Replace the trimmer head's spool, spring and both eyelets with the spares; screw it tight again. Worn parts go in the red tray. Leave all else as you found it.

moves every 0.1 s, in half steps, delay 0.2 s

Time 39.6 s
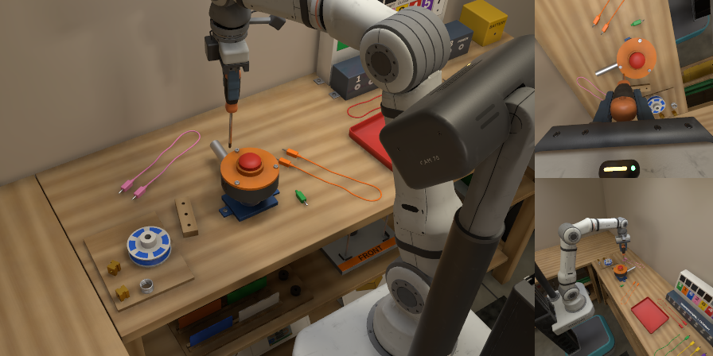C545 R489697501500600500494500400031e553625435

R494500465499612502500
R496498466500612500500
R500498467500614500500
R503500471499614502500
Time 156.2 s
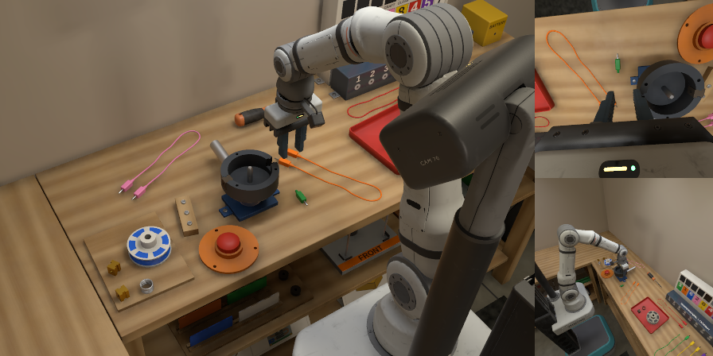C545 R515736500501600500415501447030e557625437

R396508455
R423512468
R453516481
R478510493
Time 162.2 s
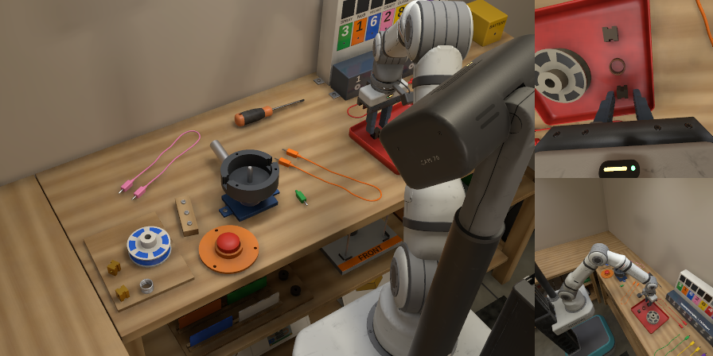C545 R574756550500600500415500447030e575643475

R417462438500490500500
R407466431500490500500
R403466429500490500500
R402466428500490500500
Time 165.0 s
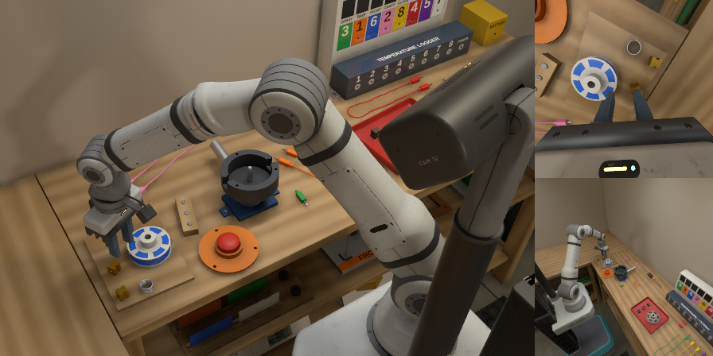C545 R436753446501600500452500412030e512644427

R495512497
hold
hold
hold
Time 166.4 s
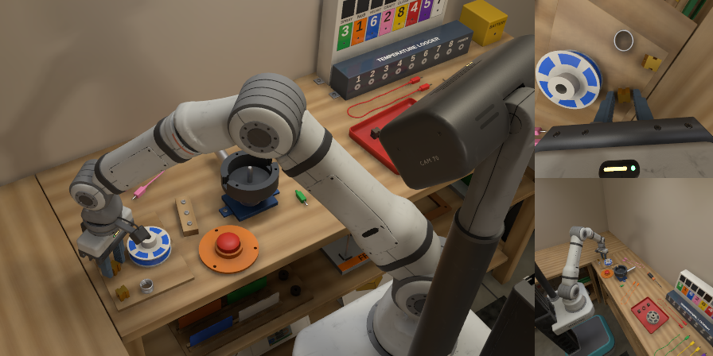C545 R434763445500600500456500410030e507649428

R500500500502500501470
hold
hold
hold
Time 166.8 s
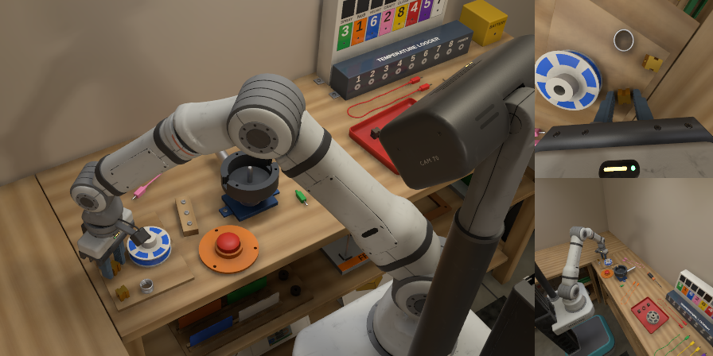C545 R434763445499600500456500410029e507649428

hold
hold
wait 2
R500488500
R500474500
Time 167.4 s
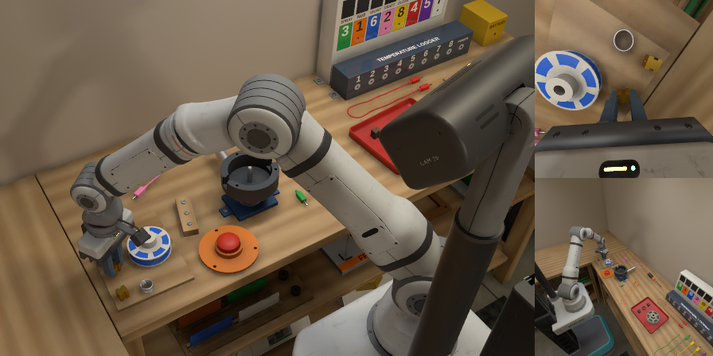C545 R434763445500600500456500410018e507649428

R502454501
R508440506500502500500
R527438518498506499500
R547446534498512499500
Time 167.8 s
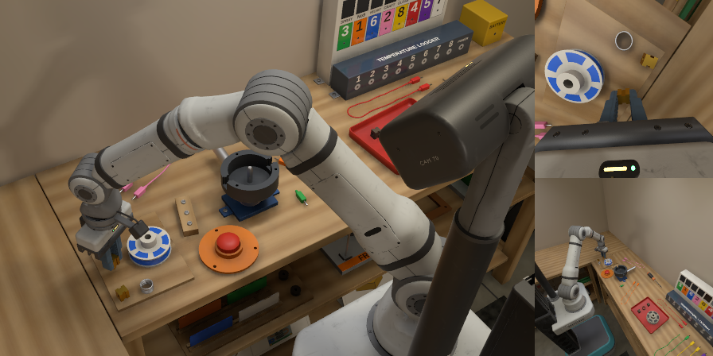C545 R434755445499600500456500410018e511645427

R568454552500516500500
R588460566501518498500
R598464572501520498500
R600466573501520498500
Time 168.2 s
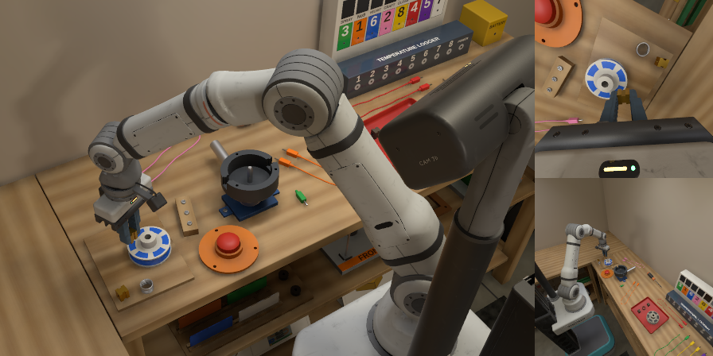C545 R448744455499600500447500416018e523637430

R600466573501520498500
R601466576500520500500
R601472576500520500500
R601478576499520497500
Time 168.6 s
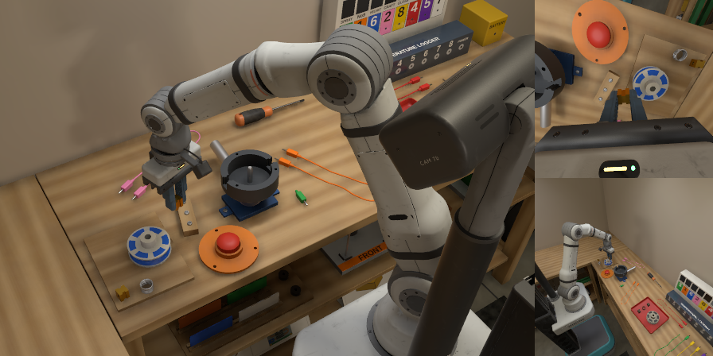C545 R469737471499600500435500424018e538629433

R601486576499520497500
R602494577501518498500
R602498577501518498500
R598502572501520498500
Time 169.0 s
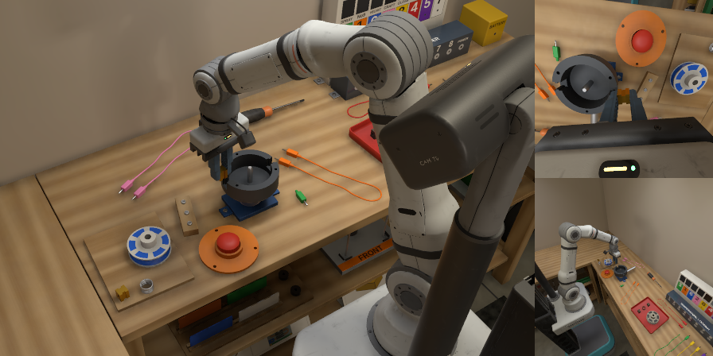C545 R491734487500600500424499434018e549626435

R585510564501518498500
R568518550501514498500
R539522531501510498500
R517520514500506500500
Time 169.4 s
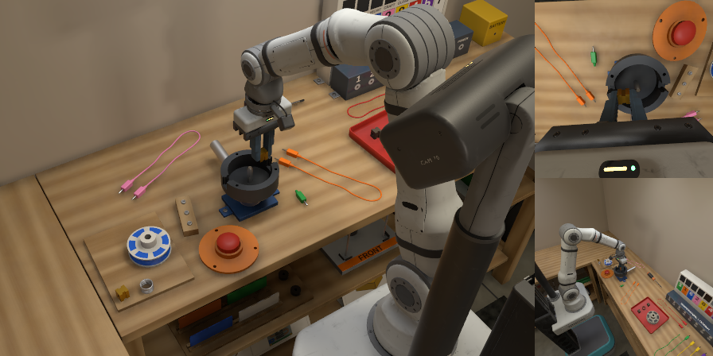C545 R510737501500600500416500445018e555626439

R504512505
R502504501
hold
hold
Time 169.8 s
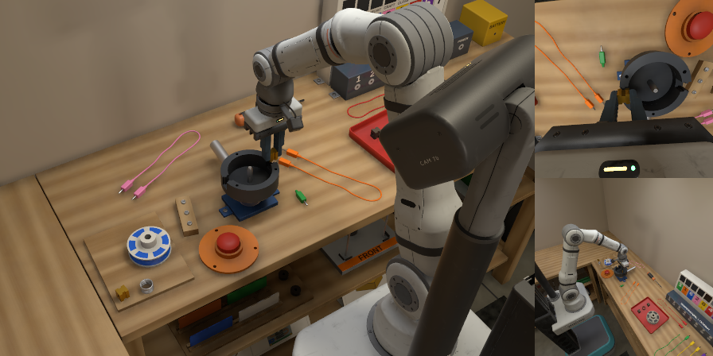C545 R511739503500600500415500447018e555626441

R500500500
R500504500
R498510499501502498500
R500510500501500498500
R502506501500496500500
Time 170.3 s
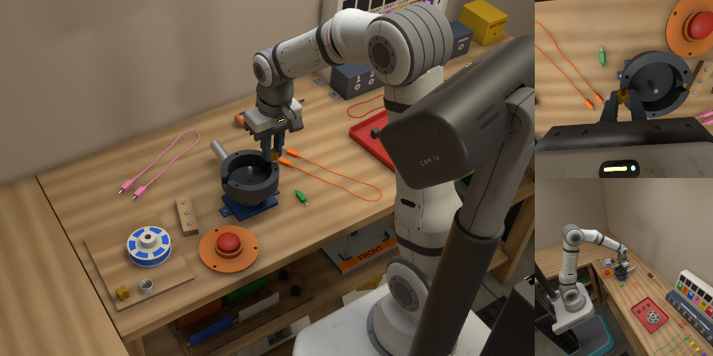C545 R511740502500600500415500447018e554627441

R501504503500498500500
R497504501500504500500
R497506501500506500500
R498506499502506501500
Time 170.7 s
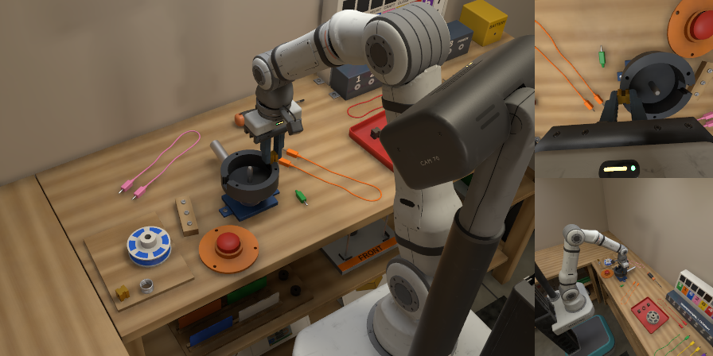C545 R511741503501600500415501447018e554627442

R498504499502502501500
R499504497500496500500
R499504497500492500500
R501504498500494500500
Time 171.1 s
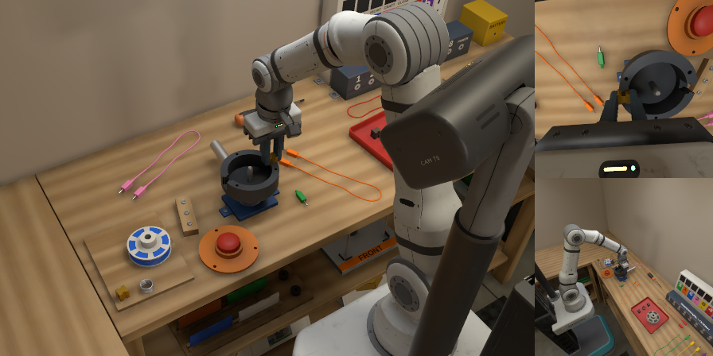C545 R511742502501600501415501448018e554627442

R502504501499498502500
R502506501499504502500
R500504500
R498504499
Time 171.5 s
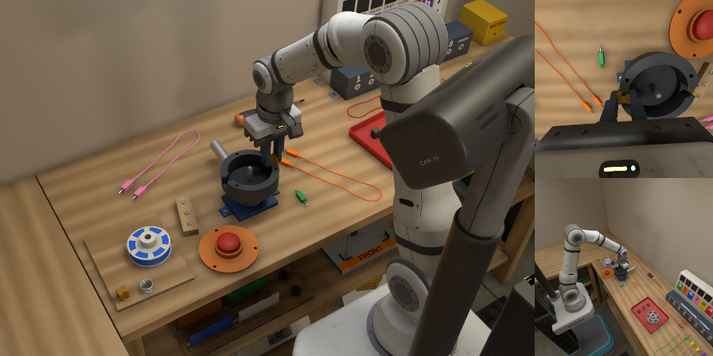C545 R511743503500600500415500447018e554627443

hold
hold
hold
R500500500
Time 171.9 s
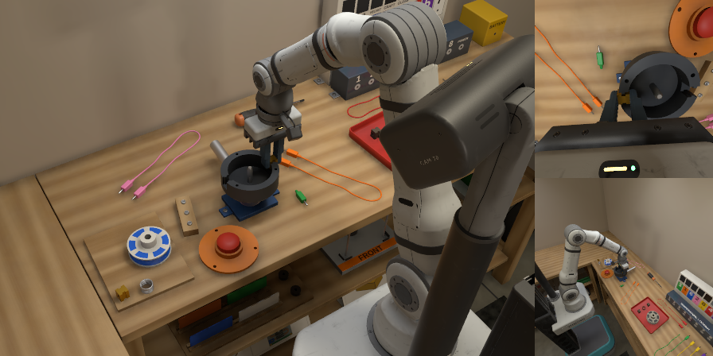C545 R511744502500600500415500447018e553628443

R498504499
R498508499
R498510499
R498508499
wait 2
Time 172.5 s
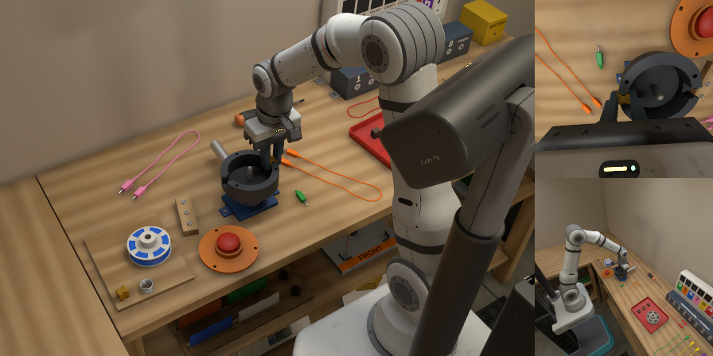C545 R511746503500600500415500447018e553628444

R498502499500500500512
R500500500
hold
hold
R500498500
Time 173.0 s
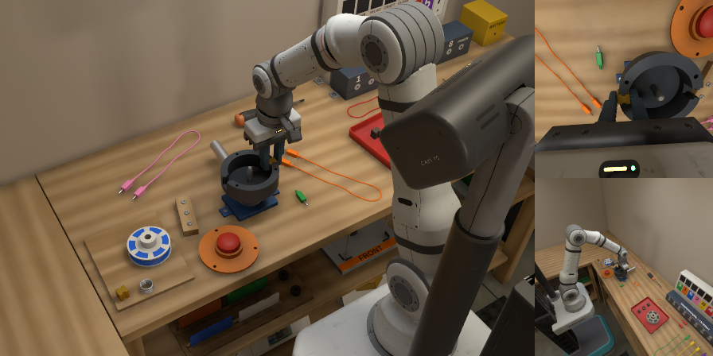C545 R511746503500600500415500447030e553628444

hold
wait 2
R500490500
R499478497
R492462490
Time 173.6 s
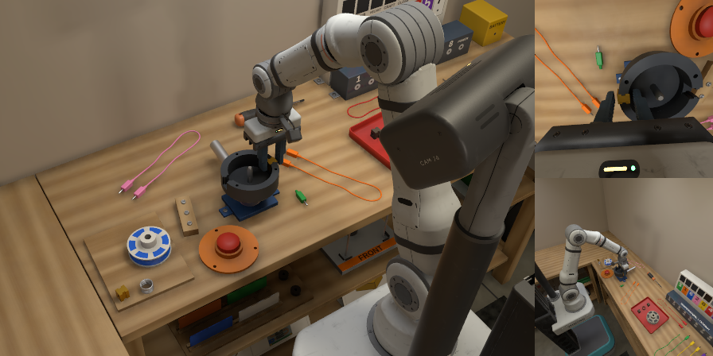C545 R511744503500600500415500447030e553628444

R480454480500498500500
R458462458
R440476439498496499500
R425490424498494499500
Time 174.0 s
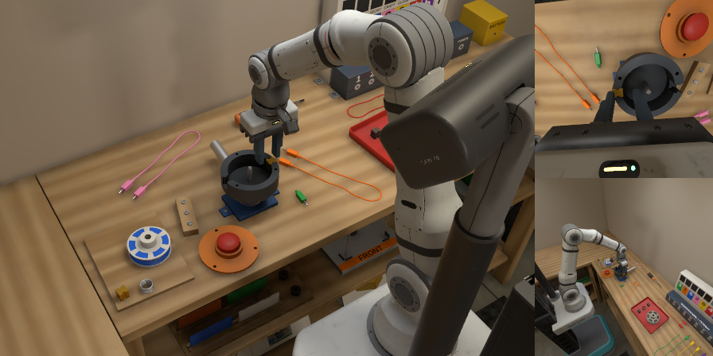C545 R505736496500600500416500446030e554626438

R420498418500494500500
R418502414500494500500
R416506413499494502500
R418514414499494502500
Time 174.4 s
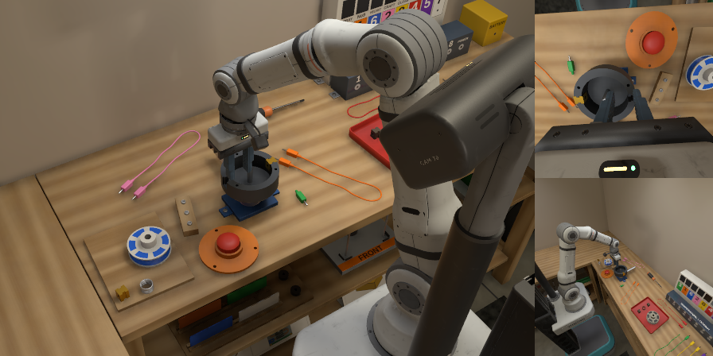C545 R488736479501600501418501443030e550625432

R419522415499494502500
R418528417499494502500
R418532417499494502500
R418534417
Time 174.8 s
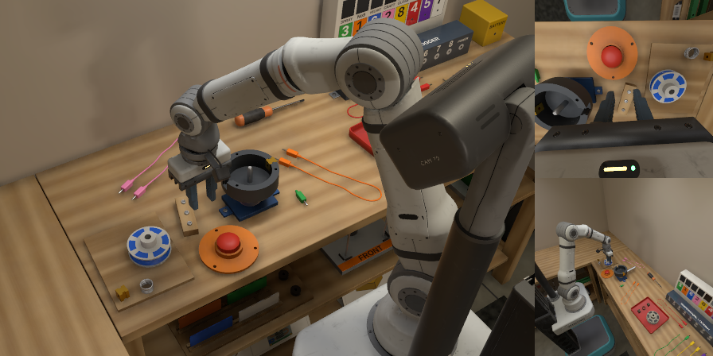C545 R473739463500600501420501440030e541628429

R418534417497496501500
R420534418497494501500
R422536419500494500500
R427538423500494500500
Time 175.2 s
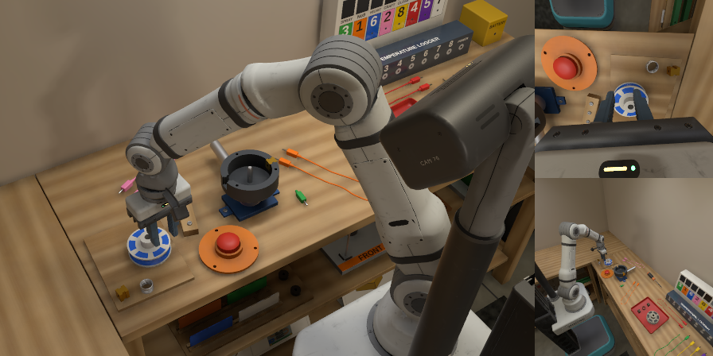C545 R456747445501600500423501437030e528633425

R434540433499494502500
R453534452499496502500
R471524471499498502500
R487512487
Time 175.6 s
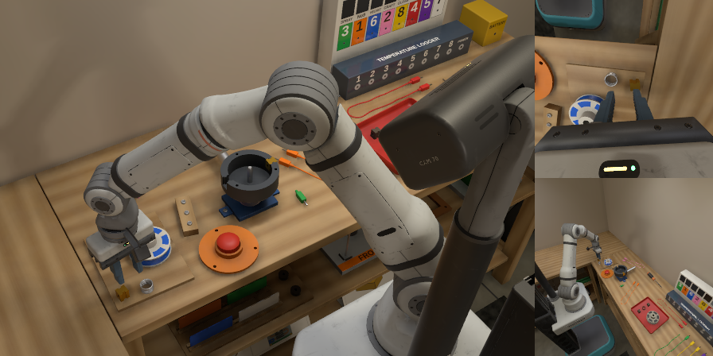C545 R442754431501600500425501434030e516640420

R495502497
hold
hold
R502508501
R502518501
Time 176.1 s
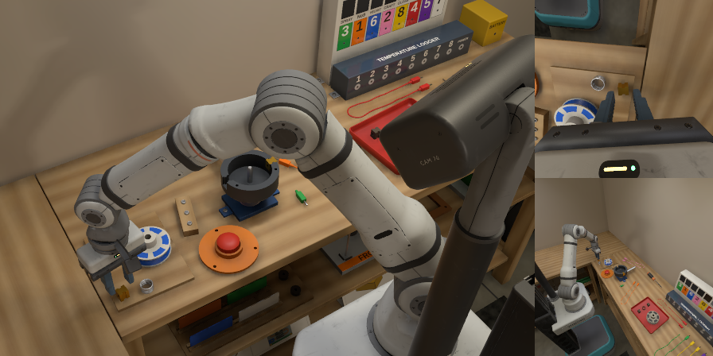C545 R440756430500600500425500434030e514641420

R503528499
R502532501
R500526500
R500516500
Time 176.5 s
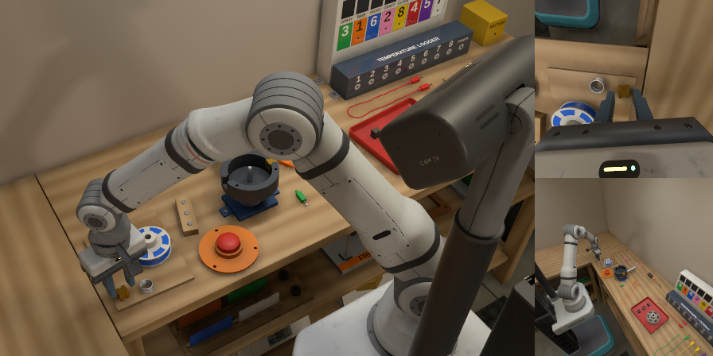C545 R441760430500600500425500434030e512643420

hold
hold
R500500500500500500470
hold
